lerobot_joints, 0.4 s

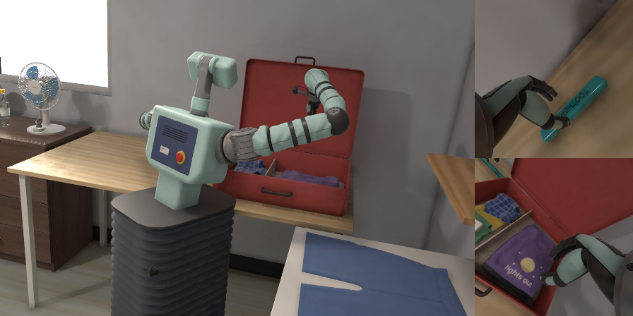R joints 110 76 -63 103 133 -103 60, 502 -192 352, -16 -8 -98, 88 45 -18, 35, tips 13 15 104, 18 63 105, 3 63 106. L joints 37 73 -24 88 70 -78 73, 573 498 61, -1 0 -100, -87 -50 0, 46, tips 13 -11 104, 18 -70 105, 3 -70 105. Torso joints 186. Base. Camera -957 -1194 748, 69 66 -31, 71 -70 8
{"right_j1.pos": 109.6, "right_j2.pos": 75.8, "right_j3.pos": -63.0, "right_j4.pos": 102.8, "right_j5.pos": 133.3, "right_j6.pos": -102.5, "right_j7.pos": 60.5, "right_grip.pos": 43, "right_thumb_x.pos": 12.7, "right_thumb_y.pos": 15.5, "right_thumb_z.pos": 104.3, "right_index_x.pos": 18.1, "right_index_y.pos": 63.2, "right_index_z.pos": 105.3, "right_middle_x.pos": 3.2, "right_middle_y.pos": 63.0, "right_middle_z.pos": 105.6, "left_j1.pos": 37.0, "left_j2.pos": 73.2, "left_j3.pos": -23.7, "left_j4.pos": 88.0, "left_j5.pos": 69.6, "left_j6.pos": -77.5, "left_j7.pos": 73.0, "left_grip.pos": 57, "left_thumb_x.pos": 12.7, "left_thumb_y.pos": -11.3, "left_thumb_z.pos": 104.5, "left_index_x.pos": 17.8, "left_index_y.pos": -70.0, "left_index_z.pos": 105.5, "left_middle_x.pos": 3.4, "left_middle_y.pos": -69.6, "left_middle_z.pos": 105.0, "t1.pos": 186.5, "forward.pos": 0.0, "left.pos": 0.0, "turn_left.pos": 0.0}

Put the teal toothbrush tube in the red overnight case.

{"right_j1.pos": 109.7, "right_j2.pos": 75.8, "right_j3.pos": -63.0, "right_j4.pos": 102.8, "right_j5.pos": 133.3, "right_j6.pos": -102.5, "right_j7.pos": 60.5, "right_grip.pos": 43, "right_thumb_x.pos": 12.7, "right_thumb_y.pos": 16.0, "right_thumb_z.pos": 104.3, "right_index_x.pos": 18.1, "right_index_y.pos": 63.3, "right_index_z.pos": 105.3, "right_middle_x.pos": 3.2, "right_middle_y.pos": 63.0, "right_middle_z.pos": 105.5, "left_j1.pos": 36.0, "left_j2.pos": 69.1, "left_j3.pos": -25.3, "left_j4.pos": 84.1, "left_j5.pos": 63.6, "left_j6.pos": -73.3, "left_j7.pos": 73.2, "left_grip.pos": 57, "left_thumb_x.pos": 12.7, "left_thumb_y.pos": -10.2, "left_thumb_z.pos": 104.5, "left_index_x.pos": 17.8, "left_index_y.pos": -69.0, "left_index_z.pos": 105.5, "left_middle_x.pos": 3.4, "left_middle_y.pos": -68.6, "left_middle_z.pos": 105.0, "t1.pos": 186.5, "forward.pos": 0.0, "left.pos": 0.0, "turn_left.pos": 0.0}
